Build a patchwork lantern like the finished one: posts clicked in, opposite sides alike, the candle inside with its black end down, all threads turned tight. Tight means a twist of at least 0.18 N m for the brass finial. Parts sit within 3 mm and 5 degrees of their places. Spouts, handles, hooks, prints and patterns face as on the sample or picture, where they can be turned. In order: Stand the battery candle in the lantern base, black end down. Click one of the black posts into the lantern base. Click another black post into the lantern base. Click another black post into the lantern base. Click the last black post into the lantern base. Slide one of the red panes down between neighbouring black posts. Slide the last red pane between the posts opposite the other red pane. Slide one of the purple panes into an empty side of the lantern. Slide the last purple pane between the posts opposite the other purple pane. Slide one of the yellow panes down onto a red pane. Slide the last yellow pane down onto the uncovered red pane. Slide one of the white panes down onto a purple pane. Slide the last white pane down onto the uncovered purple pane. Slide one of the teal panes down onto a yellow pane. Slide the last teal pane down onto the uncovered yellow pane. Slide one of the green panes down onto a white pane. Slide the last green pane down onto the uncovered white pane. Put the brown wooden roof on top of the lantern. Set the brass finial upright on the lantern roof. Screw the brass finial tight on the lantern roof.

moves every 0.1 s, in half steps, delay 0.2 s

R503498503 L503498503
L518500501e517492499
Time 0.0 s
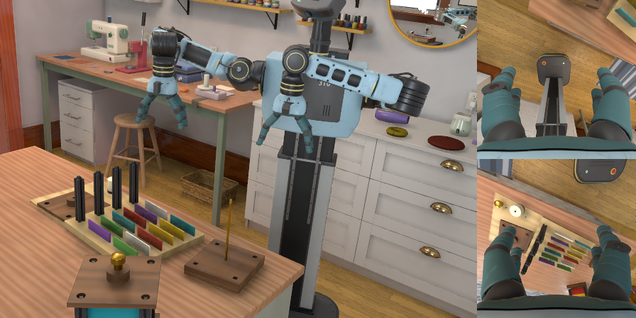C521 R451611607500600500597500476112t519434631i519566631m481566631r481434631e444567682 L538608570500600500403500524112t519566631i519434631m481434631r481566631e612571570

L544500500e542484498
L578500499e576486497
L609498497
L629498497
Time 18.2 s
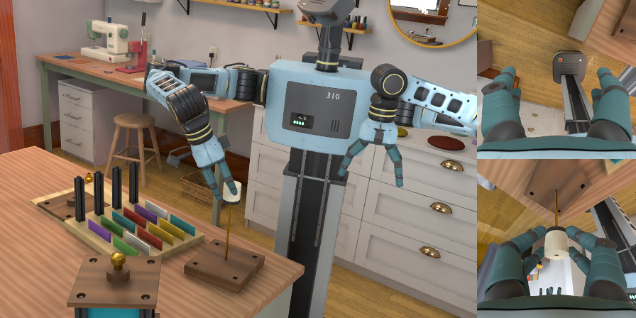C521 R499622520543590508481500598026t519478631i519521631m481524632r481476632e453576589 L584608527500600500404500529112t519566631i519434631m481434631r481566631e657574536

Rm500464484
R501510503m500464483r500536483
R501532503m500463483
R501556503r500537483
R501574503m500463482r500537482
R501584503m500462482
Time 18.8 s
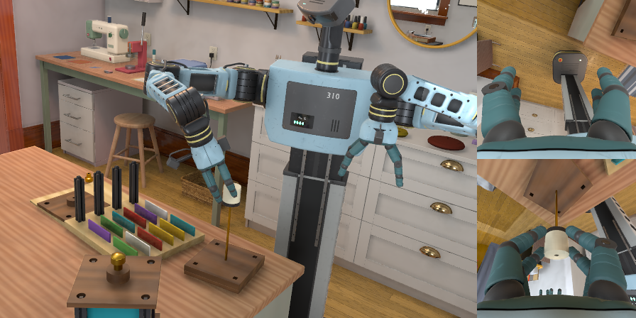C521 R499625520543590508482500598026t519478631i519521631m481524632r481476632e452578589 L584608527500600500404500529112t519566631i519434631m481434631r481566631e657574536

R501588503r500538482
R501590503m500461481r500538481
R499590502r500539481e506528494
R499588502497500501500
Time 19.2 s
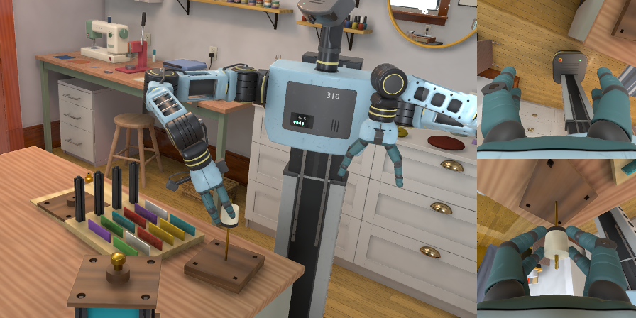C521 R499641520543590508481500598026t519478631i519521631m481524632r481476632e452585589 L584608527500600500404500529112t519566631i519434631m481434631r481566631e657574536

R499584502
R501572503
R501552503m500461480r500539480
R501530503
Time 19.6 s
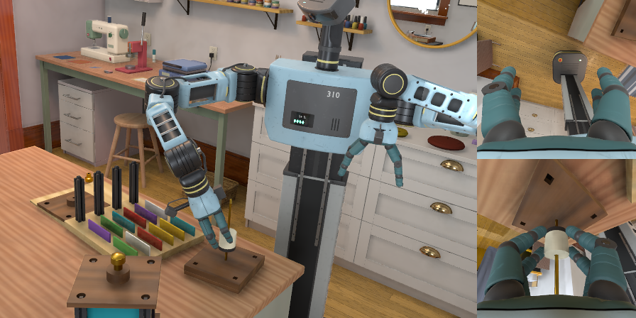C521 R499657520543590508481500598026t519478631i519521631m481524632r481476632e454590587 L584608527500600500404500529112t519566631i519434631m481434631r481566631e657574536

hold
hold
hold
hold
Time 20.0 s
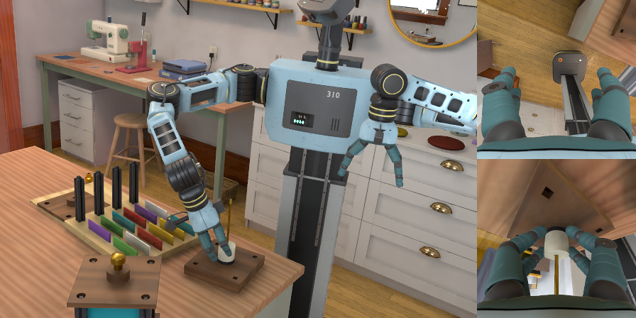C521 R499662520543590508481501598026t519478631i519521631m481524632r481476632e454592587 L584608527500600500404500529112t519566631i519434631m481434631r481566631e657574536

R502502501t500494500i500507500m500466483r500534483
Rt500484500i500516500m500476488r500525488
Rm500478489r500522489
Rm500480490r500520490
Rm500482492r500518492
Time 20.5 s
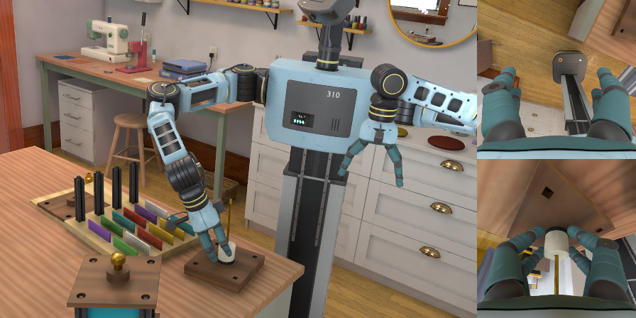C521 R499662520543590507481501598036t519473631i519526631m481524631r481476631e454592587 L584608527500600500404500529112t519566631i519434631m481434631r481566631e657574536

R499500502m500484493r500516493
Rm500486495r500514495
Rm500489496r500512496
R501498503m500491497r500509497
Rm500493498r500507498
Rm500495499r500505499
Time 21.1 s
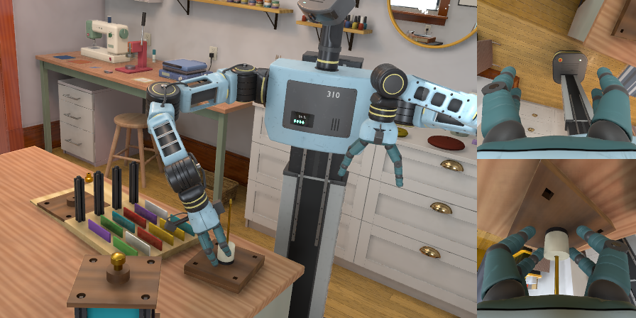C521 R499663520543590507481501598057t519463631i519536631m481525629r481475629e454592587 L584608527500600500404500529112t519566631i519434631m481434631r481566631e657574536

Rm500497500r500503499
R495486502m500499500r500501500
R485466498m500501501r500498501
R480452498m500503501r500496501
R478450499499498502500m500505501r500495501
R475448509498494503500m500508501r500492501
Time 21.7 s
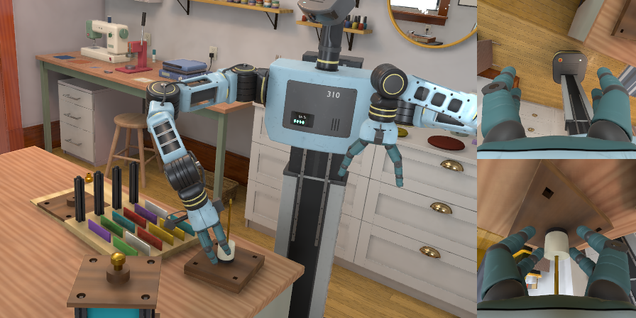C521 R498659520543590507481501598057t519463631i519536631m481527630r481473630e453590588 L585608527500600500404500529112t519566631i519434631m481434631r481566631e657574536

R466442520498488508500t500501500i500499500m500504501r500496501
R447440537496484511500t500512500i500488500m500496501r500504501
R426448555493482512500m500495500r500507500
R412460570493482512500t500512500i500488500m500495500r500505500
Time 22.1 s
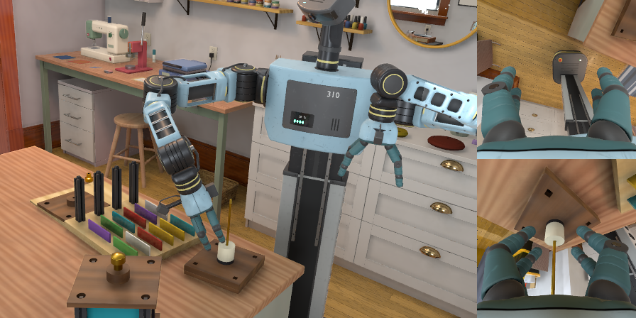C521 R492649521540592508477502597057t519463631i519536631m481532631r481467631e450585592 L584608527500600500404500529112t519566631i519434631m481434631r481566631e657574536

R407468581495480513500i500494500m500495500r500505500
R412472588495480513500t500504500i500496500m500495500r500505500
R419474595494480515500t500503499i500495499m500496499r500505499
R425474600494480515500t500509497i500486495m500487496r500513496
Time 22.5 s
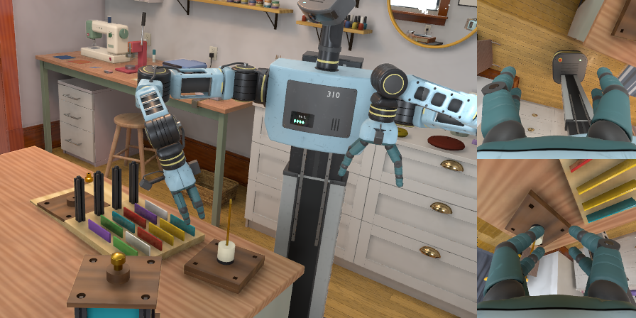C521 R476642534531595507466504594032t519476631i519524631m481526631r481474631e443583607 L584608527500600500404500529112t519566631i519434631m481434631r481566631e657574536

R431472606495480513500t500500499i500499500m500498500r500501500
R435472608495480513500t500498501i500503501
R437472609497480514500
R438474610497480514500i500504501
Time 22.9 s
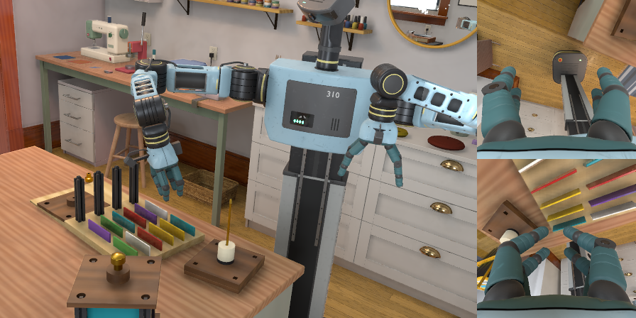C521 R462637551522597506454505589020t519481630i519517630m481519630r481482630e440582627 L584608527500600500404500529112t519566631i519434631m481434631r481566631e657574536

R442474612497480514500
R444476613495480513500m500501500
R444480613495480513500e538522608
R445486611494480515500e545528603
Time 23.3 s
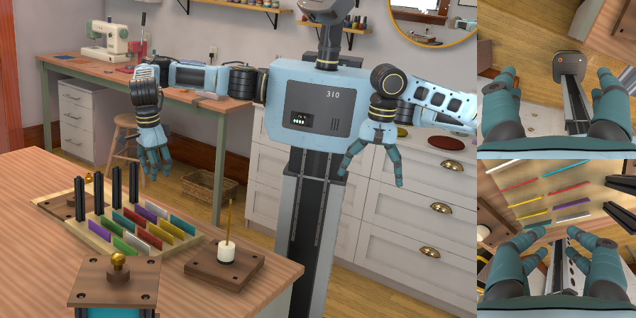C521 R451633571513599504444504583029t519477631i519522631m481522631r481478631e443584648 L584608527500600500404500529112t519566631i519434631m481434631r481566631e657574536

R445492607496480516500
R455504589497482514500
R469514563497484510500
R484516537498490508500
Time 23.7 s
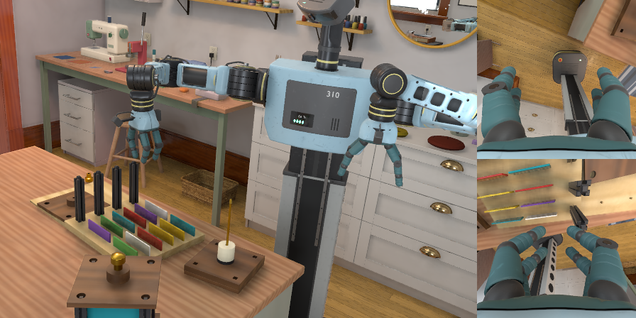C521 R440630590504600500434502575029t519477631i519522631m481522631r481478631e452589666 L584608527500600500404500529112t519566631i519434631m481434631r481566631e657574536

R494510515
hold
hold
hold
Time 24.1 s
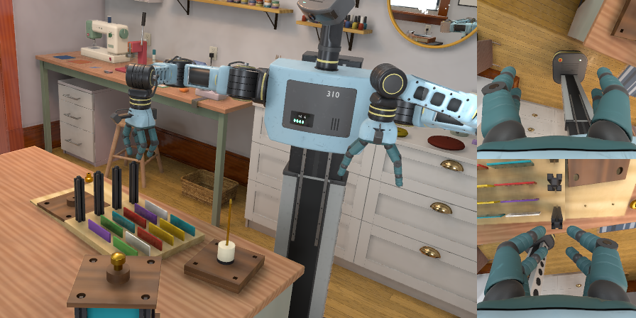C521 R437633596500600499430500571029t519477631i519522631m481522631r481478631e455589670 L584608527500600500404500529112t519566631i519434631m481434631r481566631e657574536

R503502504
R503518504
R503540502
R503568499e502504501
R503588499e502506501
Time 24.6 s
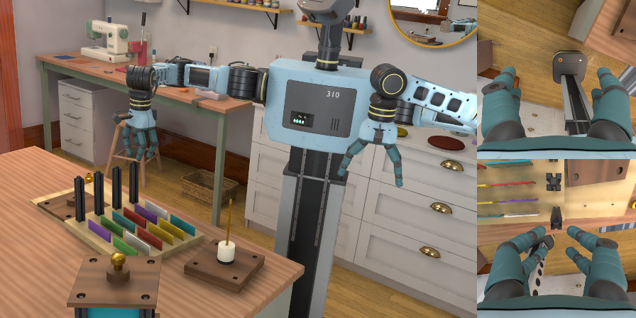C521 R437635597499600499430500571029t519477631i519522631m481522631r481478631e455589671 L584608527500600500404500529112t519566631i519434631m481434631r481566631e657574536

R502596501500500500500
R503590504
R503570504
R502546501t500507500i500494500m500494500r500506500
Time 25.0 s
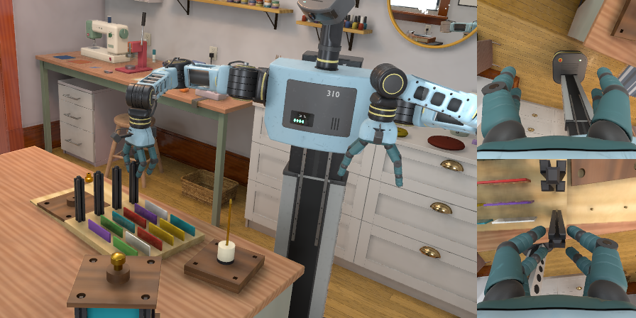C521 R437651596500600500430500571029t519477631i519522631m481522631r481478631e455589670 L584608527500600500404500529112t519566631i519434631m481434631r481566631e657574536

R502524501t500504500i500497500m500498500r500502500
Rt500507498i500489497m500490497r500510497
R502502501t500506500i500495500m500495500r500505500
Rt500505500i500495500
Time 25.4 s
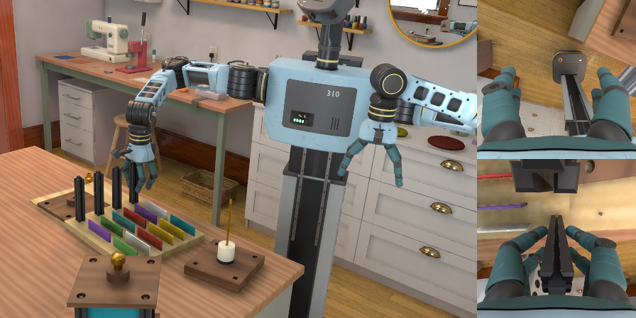C521 R437659596500600500430500571021t519482631i519519631m481519631r481481631e454589669 L584608527500600500404500529112t519566631i519434631m481434631r481566631e657574536

Rt500498500i500502500m500498501r500502501
Ri500501500m500497501r500503501
Rt500504498i500495498m500498499r500502499
R501498503t500511497i500485495m500489495r500511495e501514503 Le498508499
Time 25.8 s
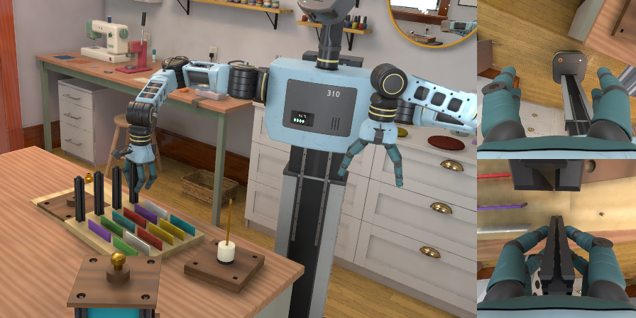C521 R437659596499600500430500571018t519484631i519517631m481514631r481486631e454589669 L584608527500600500404500529112t519566631i519434631m481434631r481566631e657574536

R501480503t500517494i500477490m500482490r500518490e504518505
R503458499t500517494i500475489m500480490r500520490
R512440484500498500500t500516493m500486493r500514493
R523436463500496500500
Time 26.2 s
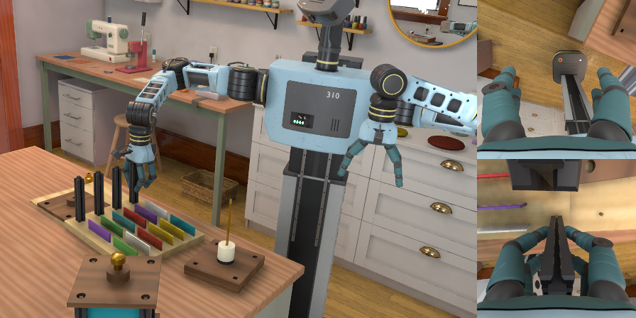C521 R437658596500600500430500571013t519486630i519515631m481506627r481494627e455591670 L584608527500600500404500529112t519566631i519434631m481434631r481566631e657575536

R538436436500494500500i500475488
R549440413500492500500
R556444401500492500500
R559448395500494500500
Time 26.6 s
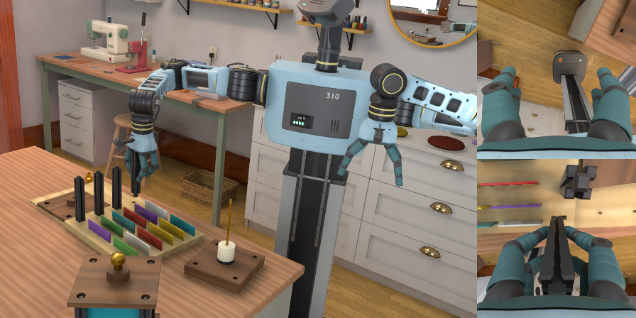C521 R441646588499600499428500569013t519486630i519516631m481506627r481495627e450589663 L584608527500600500404500529112t519566631i519434631m481434631r481566631e657575536

R561452395500494500500
R561456395498494499500
R560458394498492499500
R560458394498492499500
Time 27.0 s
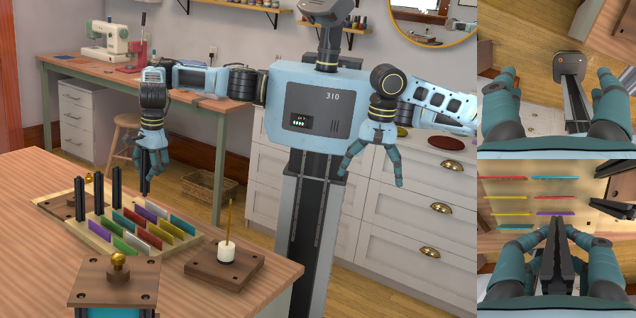C521 R451637569499600500425499566013t519486630i519516631m481506627r481495627e442585642 L584608527500600500404500529112t519566631i519434631m481434631r481566631e657574536

R562458393498492499500e500466378
R564460394498494499500e510464380
R564460394498494499500
R565460397497494501500
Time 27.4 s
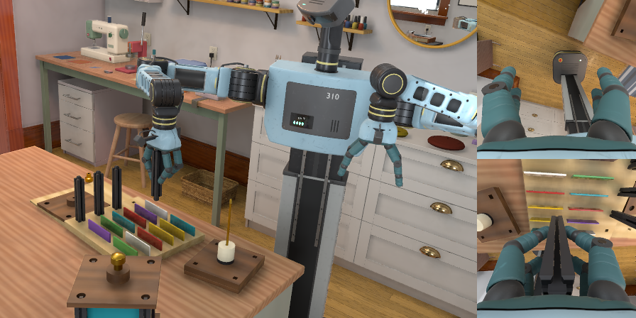C521 R460631552500600500422500563013t519486630i519516631m481506627r481495627e440581625 L584608527500600500404500529112t519566631i519434631m481434631r481566631e657574536

R568460399497492501500
R572460400497492501500
R577460403498492499500
R583460409498494499500
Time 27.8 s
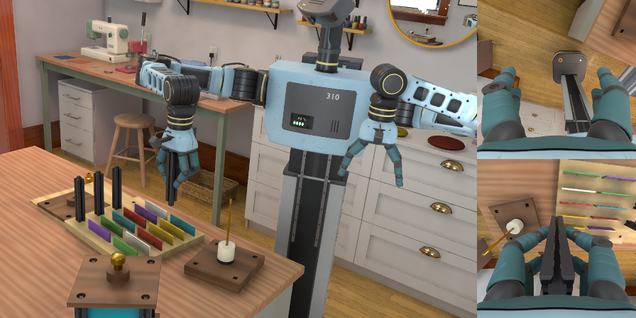C521 R472624532499600500420499560013t519486630i519516631m481506627r481495627e445575604 L584608527500600500404500529112t519566631i519434631m481434631r481566631e657575536

R591460420497494501500
R599464434497492501500e577472420
R602480454497492501500
R596502472497492501500
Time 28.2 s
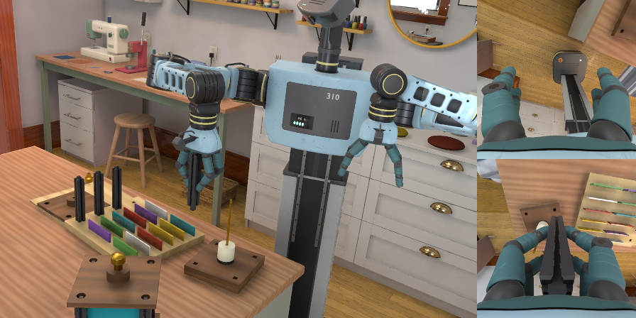C521 R487616515500600500417500556013t519486630i519516631m481506627r481495627e457571585 L584608527500600500404500529112t519566631i519434631m481434631r481566631e657575536

R581542486498492499500
R565580491498492499500
R544608495498492499500
R529622498498492499500
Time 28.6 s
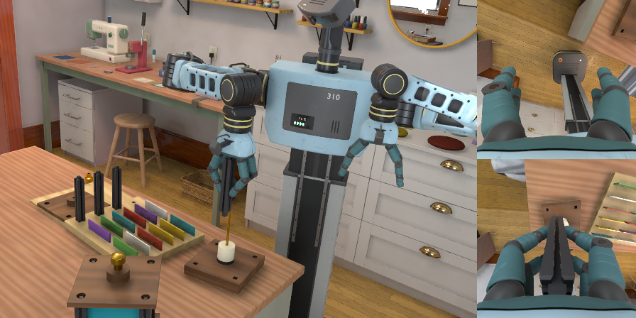C521 R506618508499600500414499551013t519486630i519516631m481506627r481495627e469571574 L585608527500600500404500529112t519566631i519434631m481434631r481566631e657575536

R516624500498492499500
R508618502498492499500
R503596504
R500568504500496500500
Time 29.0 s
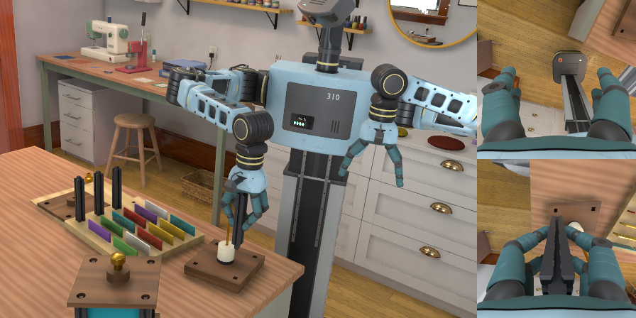C521 R512640507499600500412499547013t519486630i519516631m481506627r481495627e470580571 L584608527500600500404500529112t519566631i519434631m481434631r481566631e657575536

R500538504
hold
R499502502
R499498502498500499500
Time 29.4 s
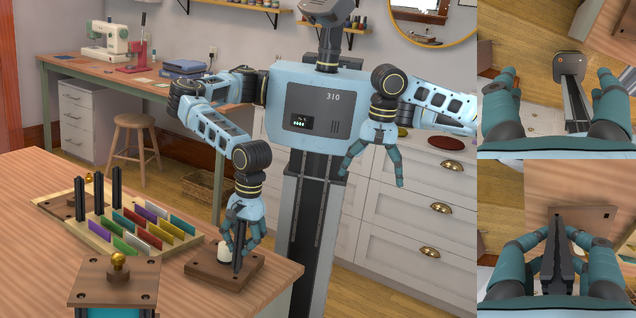C521 R512651507499600500411499545013t519486630i519516631m481506627r481495627e471584571 L584608527500600500404500529112t519566631i519434631m481434631r481566631e657575536

hold
hold
R499502502
R497508501
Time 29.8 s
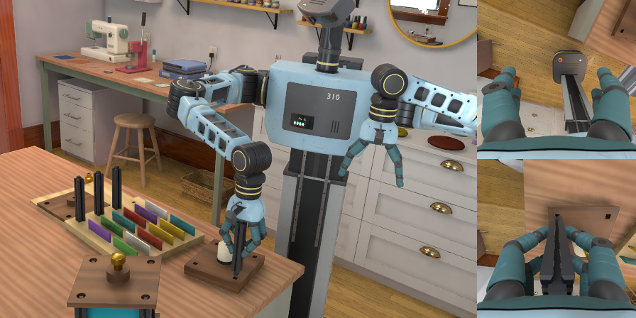C521 R512652507500600500410500545013t519486630i519516631m481506627r481495627e471584571 L585608527500600500404500529112t519566631i519434631m481434631r481566631e657575536

R497512501
R499516502
R499518502
R498522503
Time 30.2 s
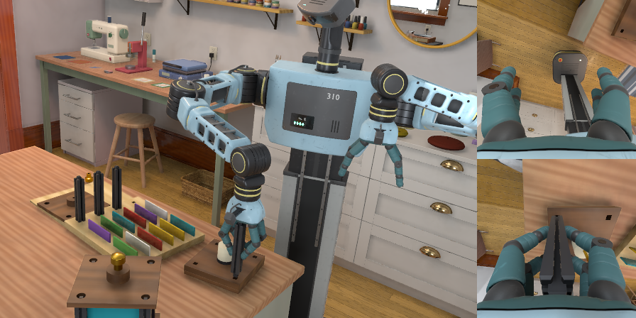C521 R512653507500600500410500545013t519486630i519516631m481506627r481495627e471585571 L584608527500600500404500529112t519566631i519434631m481434631r481566631e657575536

R498524503
R501524503
R501522503
R499528502
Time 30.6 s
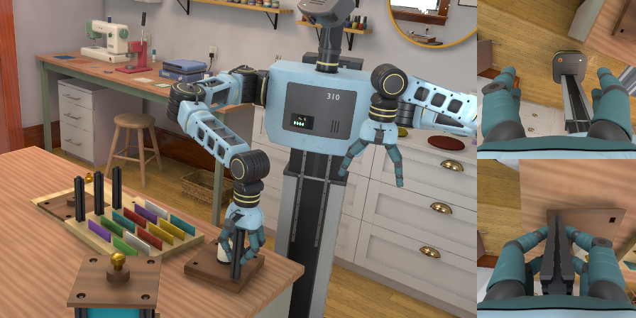C521 R512657507500600500410500545013t519486630i519515631m481506627r481495627e471587571 L584608527500600500404500529112t519566631i519434631m481434631r481566631e657575536

R499528502
hold
R499516502503500499500
R498508503
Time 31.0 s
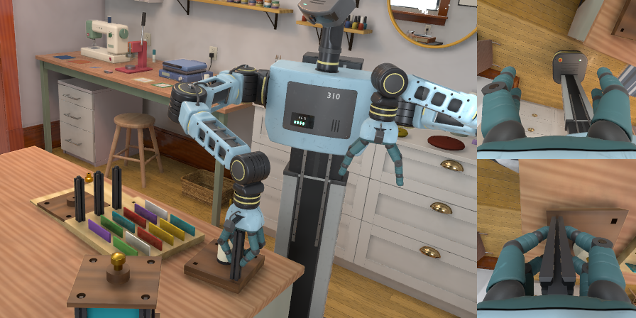C521 R512658507499600498411500545013t519487630i519516631m481506627r481495627e471587570 L585608528500600500404500529112t519566631i519434631m481434631r481566631e657575536

R501500503
R501494503
R501494503
hold
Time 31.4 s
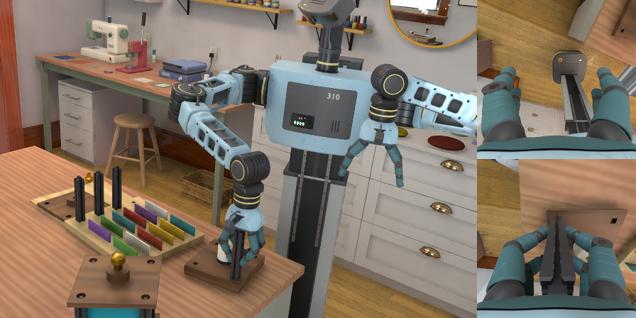C521 R512657507499600499411500545013t518487630i519516631m481506627r481495627e471587570 L584608527500600500404500529112t519566631i519434631m481434631r481566631e657575536

hold
R501494503
R501492503
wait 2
R501494503t500508497i500487495m500493497r500507497
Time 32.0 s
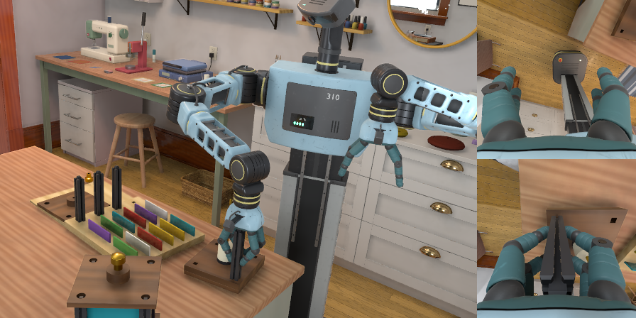C521 R512657507500600500411500545013t519486630i519516631m481506627r481495627e471587571 L584608527500600500404500529112t519566631i519434631m481434631r481566631e657575536

R501496503t500500499i500499500m500499500r500499500
Rt500498500i500502500m500502500r500498500
Rt500496500i500504500m500504500r500496500
Rt500493500i500506499m500510501r500491501
Ri500506499m500512502r500489502
Ri500503500m500511503r500489503
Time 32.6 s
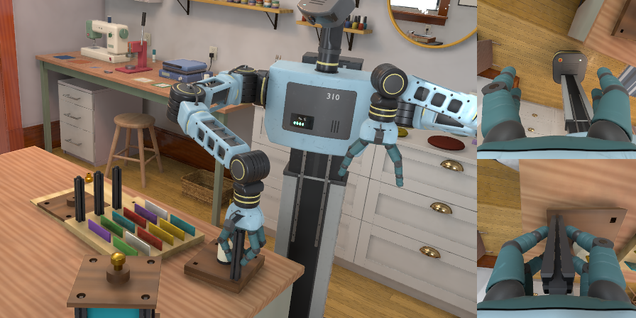C521 R512657507500600499411500545020t519483630i519519631m481508628r481491628e471587571 L584608527500600500404500529112t519566631i519434631m481434631r481566631e657575536

Rm500508502r500492502
R498500503
R498486503t500500501m500503501r500497501
R498462503
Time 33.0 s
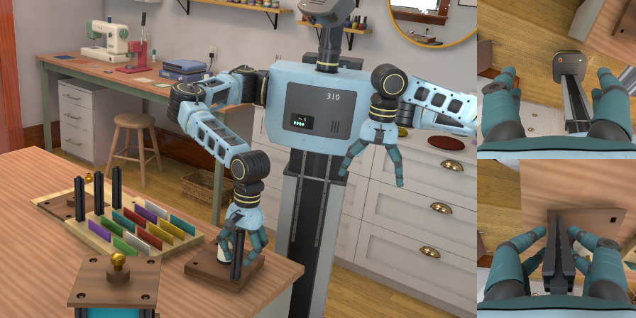C521 R512657507500600499411500545029t519478630i519523631m481519630r481481630e471587571 L584608527500600500404500529112t519566631i519434631m481434631r481566631e657575536

R501430503
R501400503m500501500r500499500
R500380504500502500500
R496374507e502438505
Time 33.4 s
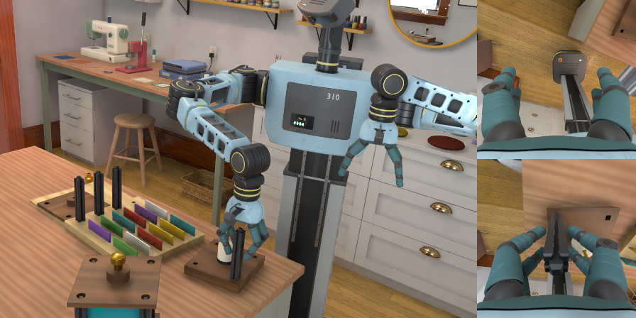C521 R512651507500600499411500545029t519478631i519523631m481522631r481478631e470584571 L584608527500600500404500529112t519566631i519434631m481434631r481566631e657575536

R482382520500506500500e488444516
R461396538500508500500
R439418560502510501500
R418442576502512501500
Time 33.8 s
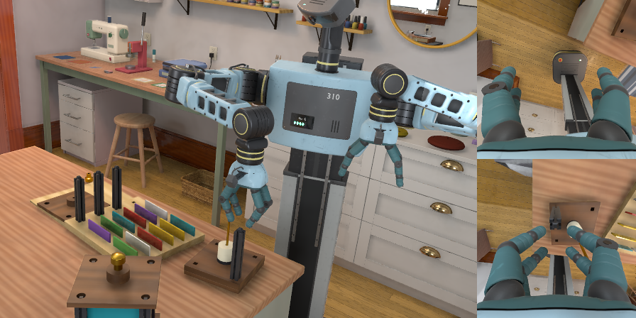C521 R510627509500600499412500547029t519478631i519523631m481522631r481478631e467572575 L585608527500600500404500529112t519566631i519434631m481434631r481566631e657575536

R408462586503512499500
R403476590503512499500
R402486592503510499500
R401494594502510501500
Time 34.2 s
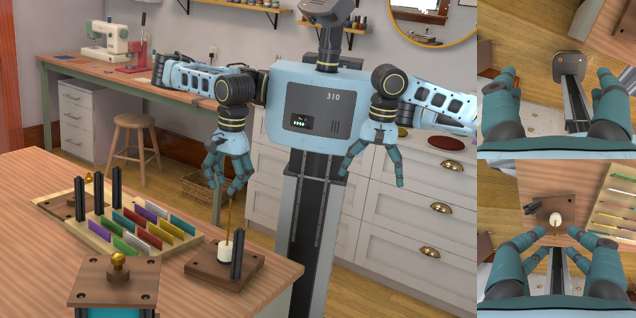C521 R496616522500600499415501553029t519478631i519523631m481522631r481478631e454570590 L584608527500600500404500529112t519566631i519434631m481434631r481566631e657575536

R402500592502510501500
R402504592502510501500
R402508592502510501500
R402510592502508501500
